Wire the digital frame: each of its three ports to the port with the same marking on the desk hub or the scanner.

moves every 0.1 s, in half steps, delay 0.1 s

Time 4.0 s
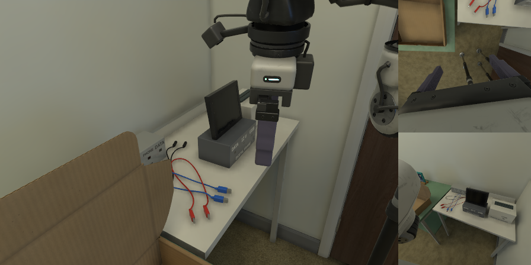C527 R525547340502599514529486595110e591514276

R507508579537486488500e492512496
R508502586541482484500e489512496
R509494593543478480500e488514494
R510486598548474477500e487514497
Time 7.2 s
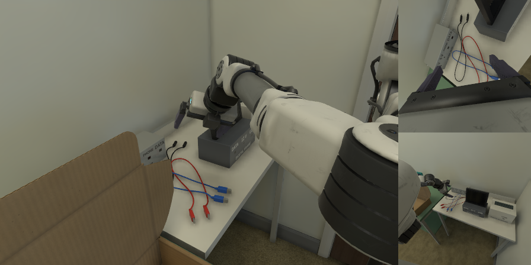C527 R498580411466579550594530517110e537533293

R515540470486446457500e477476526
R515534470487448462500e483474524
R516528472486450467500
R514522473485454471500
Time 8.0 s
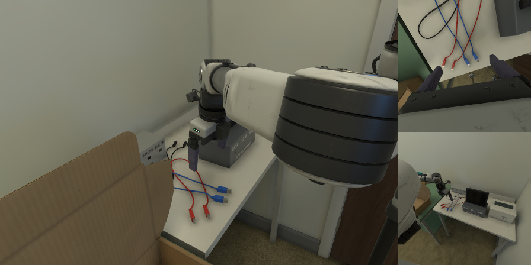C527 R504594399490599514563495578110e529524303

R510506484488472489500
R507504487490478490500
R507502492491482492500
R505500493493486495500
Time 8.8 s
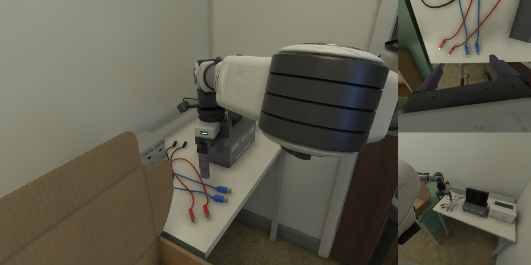C527 R507596394500600500537500593110e527521307

R500538500500500500463e492510506
R500574500500500500460e483528508
R501578502500500500460e482536507
R503564500500500500460e485532510
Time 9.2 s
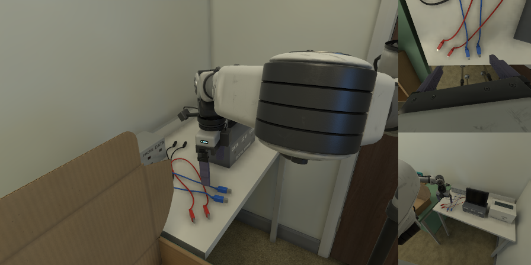C527 R507604394500600500537500593110e525523308

R503546500500500500460
R501532502500500500460
R500522500500502500460
R500514500500500500461
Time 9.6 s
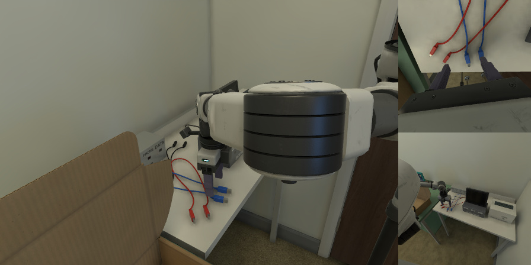C527 R507615394500600500537500593070e522529310

R500506500
hold
hold
hold
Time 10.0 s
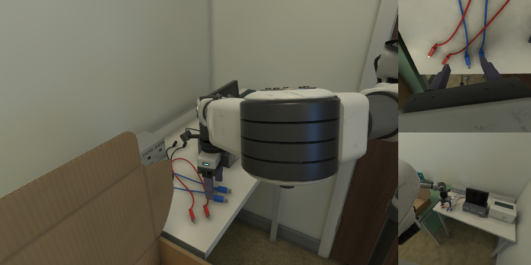C527 R507617394500600500537500593070e522530310

R500500500500500500467
hold
hold
hold
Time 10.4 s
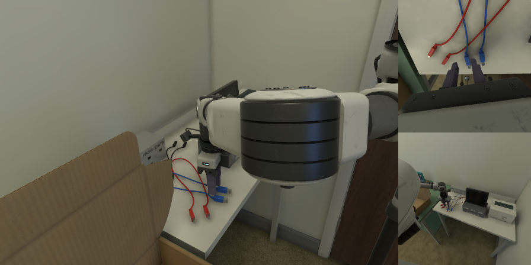C527 R507617394500600500537500593030e522530310

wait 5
R508518501500500500497
R515534503500498500500
R514536504
R508530504
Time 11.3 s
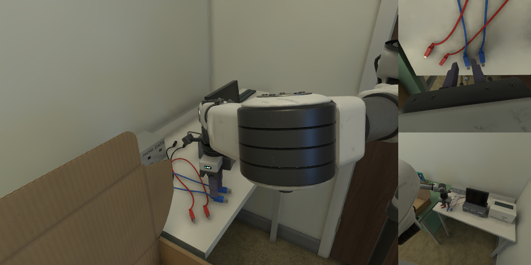C527 R509620395500600500536500593030e521533310

R506526501e495510504
R502522499500500500497e497506503
R500514500
hold
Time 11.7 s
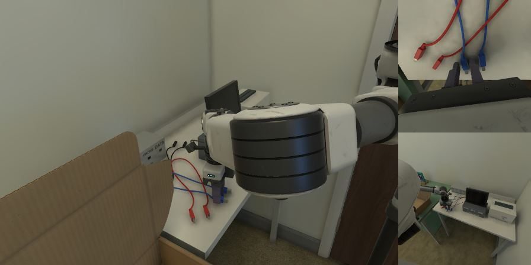C527 R510626395501600500536500593024e520536311

R500500500
R500500500500500500497
hold
R500500500500500500497
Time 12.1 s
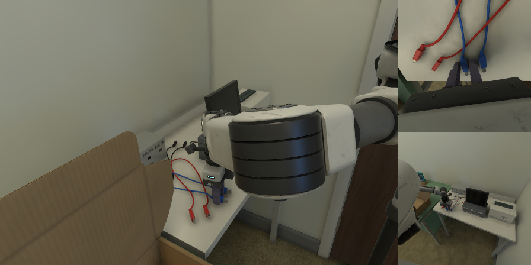C527 R510627395500600500536500593021e520536311

hold
R500500500500500500497
hold
R500500500500500500497
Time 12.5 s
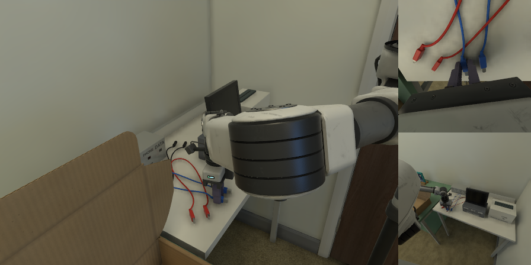C527 R510627395500600500536500593015e520536311

hold
R500500500500500500497
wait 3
R494486502
R487476503500506500500
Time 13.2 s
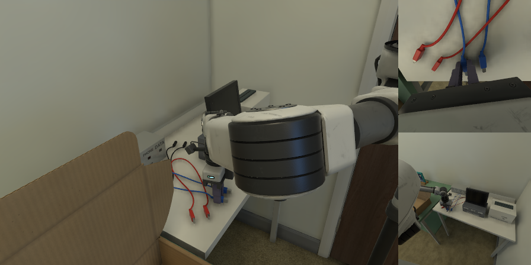C527 R510627395500600500536500593012e520536311

R479482506500522500500
R475494507500538500500
R472500510500544500500e492498512
R472500510500546500500e492498512
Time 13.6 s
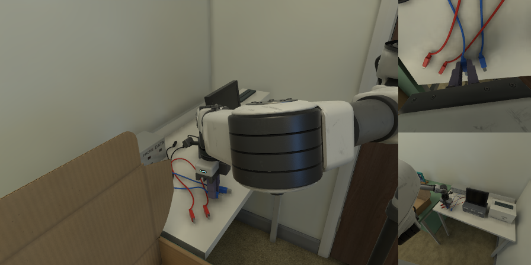C527 R506624396500600500550500587012e520535312

R472500510500546500500e492500512
R472500510502546499500e493502508
R473502509502546499500e493504511
R473502509500544500500e491504515
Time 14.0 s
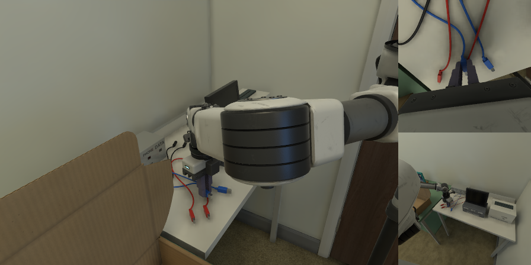C527 R500624399500600500577500564012e518535315

R479506506500534500500
R487512503500520500500
R494514502501510502500
R498512501
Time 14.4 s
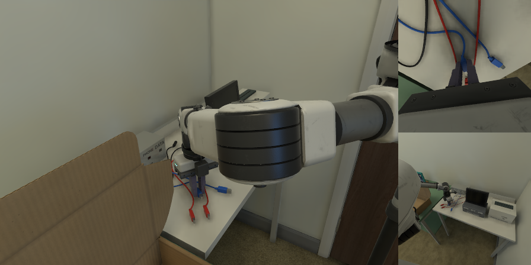C527 R495625400500600500590500543012e516536317

hold
R500502500
hold
hold
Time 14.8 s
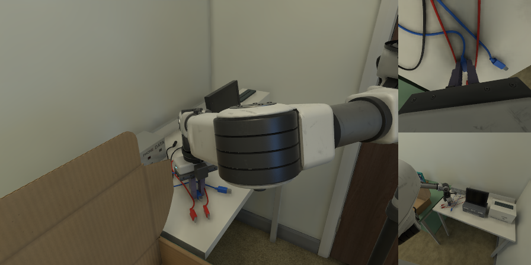C527 R495627400500600500591500541012e516537317

hold
hold
hold
R500500500499500498508
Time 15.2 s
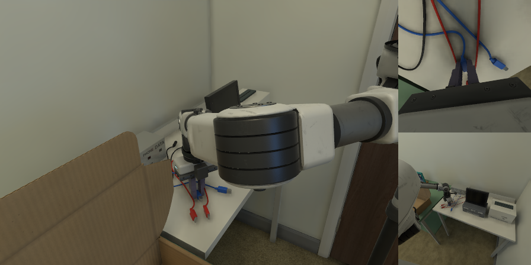C527 R495627400500600500591500541012e516538317

hold
R500500500500500500500
hold
hold
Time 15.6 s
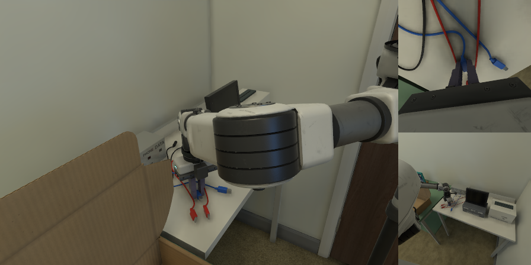C527 R495627400500600500591500541015e516538318

hold
hold
hold
hold
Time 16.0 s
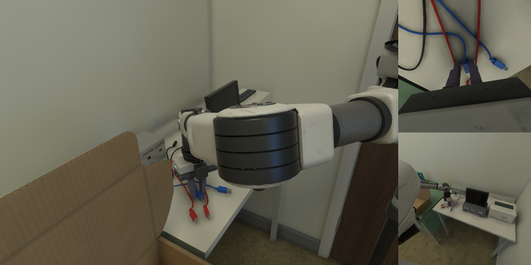C527 R495627400500600500591500541020e516538318

R498470501
R495442509500502500504
R479440538500510500500e488470530
R461452570500518500508e470482565
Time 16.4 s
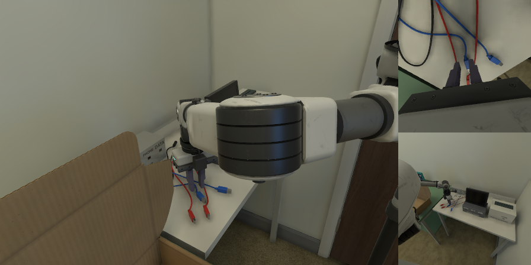C527 R494619402500600500592500540020e517535317

R452460590500524500500e464492583
R454464599500526500500
R461472604500526500500
R470480609500526500500e473508604
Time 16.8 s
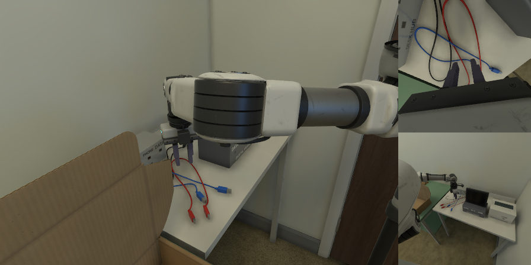C527 R485610422500600500597500523028e510532334

R480490612500526500500e480508606
R488496615501526502500e487512608
R491504616501526502500e494518610
R488510613501526502500e501522612
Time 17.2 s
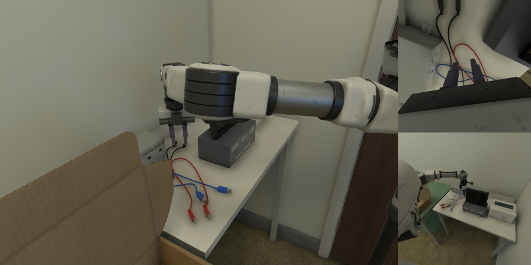C527 R481608447501600500600499503028e506535358

R483518606501524502500
R477526596501522502500
R478530577500518500500
R479528560500514500500
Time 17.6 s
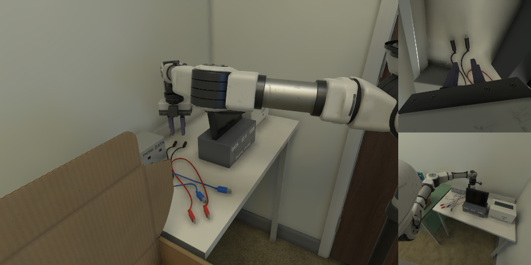C527 R478612469501600500599499485028e508541382

R484522544501510502500
R487516531501508502500
R491510520
R496506514501502502500
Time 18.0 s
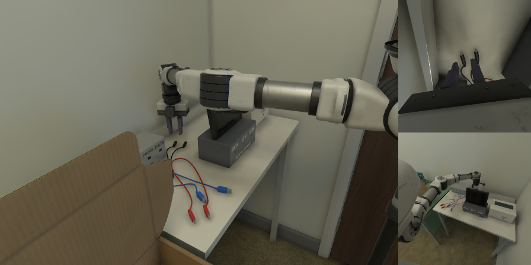C527 R475616478501600499598499478028e512547396

R498502507
hold
R497500500
hold
hold
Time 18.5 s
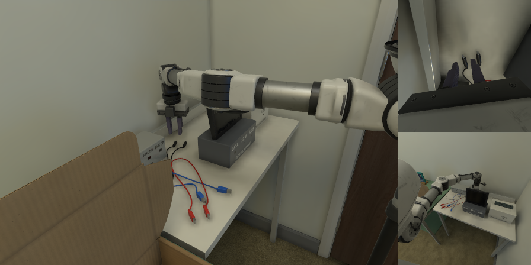C527 R475617479500600500597500477028e513548398

hold
hold
R496522488498498501496e498500491
R492542478498496501500
R495544481
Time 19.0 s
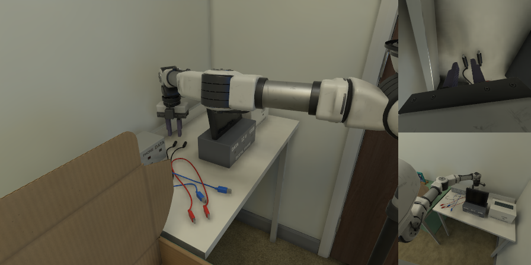C527 R474620478500600499598500478028e513548398

R500534490
R500522497
R500514500
R500510500
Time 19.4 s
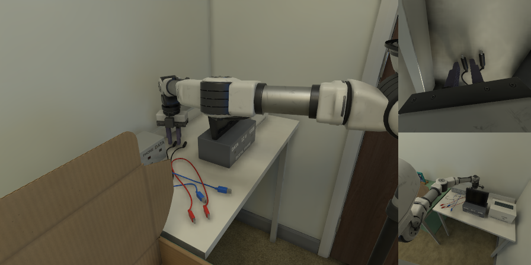C527 R473626476500600499598500479024e512551396

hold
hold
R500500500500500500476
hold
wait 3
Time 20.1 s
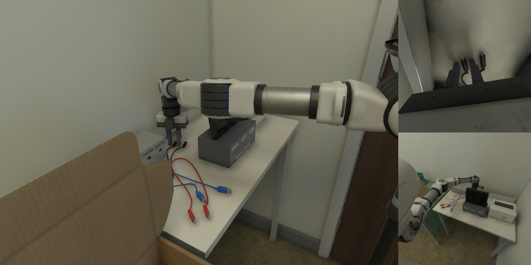C527 R473627476500600499598500479024e512552396

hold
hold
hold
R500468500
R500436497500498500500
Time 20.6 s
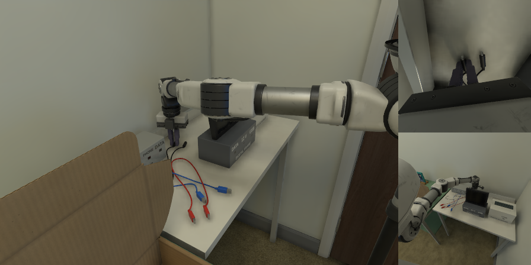C527 R473627476500600499598500479010e512552396

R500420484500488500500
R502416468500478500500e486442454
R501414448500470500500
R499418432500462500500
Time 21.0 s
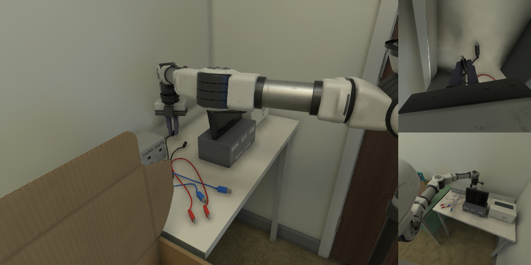C527 R473612472499600500599501488012e510543390

R493434415499456498500
R486452403499456498500e491460407
R478468394500456500500e494466404
R475476389500456500500e500474402
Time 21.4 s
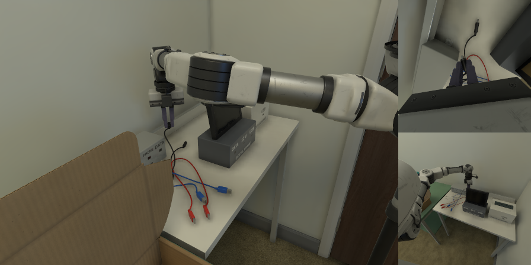C527 R472597455499600500598501518010e507533372

R473480388499458498500e507476407
R473484391499458498500e510480414
R473502406500456500500e509494431
R468520426500458500500e507508448
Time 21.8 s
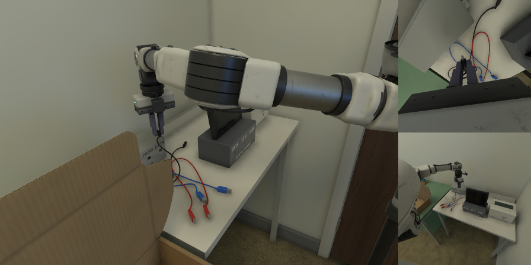C527 R466592431500600500587500549010e507527351

R467544450500462500500e500516477
R467560472498466501500
R473562489498472501500
R478552495500478500500
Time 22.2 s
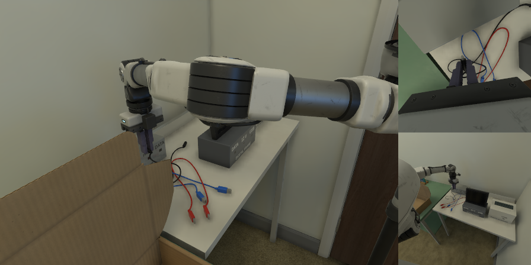C527 R458601419500600500569500572010e508531344

R483540498500484500500
R489528499500488500500
R493520498498492501500
R493512498500496503500
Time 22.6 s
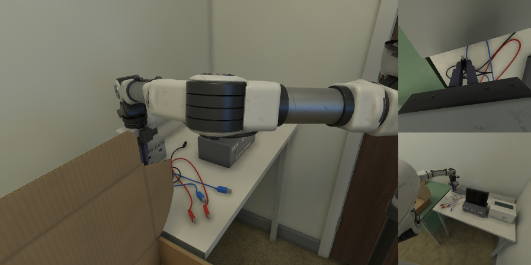C527 R455610418501600500559500581010e506537346

R497506500501498502500
hold
hold
hold
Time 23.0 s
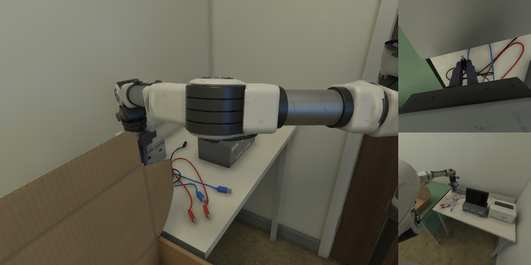C527 R454612418500600500557501582010e506537346

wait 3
R484512477497498497500
R469524456498498494500e501514494
R465528451e499516493
R469522461497500497500e498518501
